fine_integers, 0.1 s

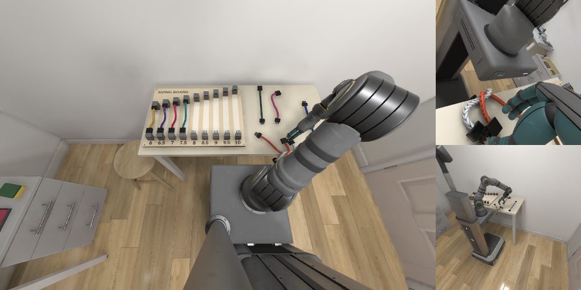R 292 -179 864, 0 0 -100, -46 89 0, 36, tips 12 15 104, 18 64 105, 3 64 105. Base. Head 0 66. Camera -1 158 1415, 41 0 -91, 0 -100 0
29205,-17872,86446,-7426,30522,71,3596,1225,1533,10413,1760,6375,10517,344,6403,10494,0,0,0,-14,11489

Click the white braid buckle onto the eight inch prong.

29071,-17976,86417,-7432,30530,35,3343,1225,1733,10413,1760,6175,10517,344,6203,10494,-4,0,0,-8,11485
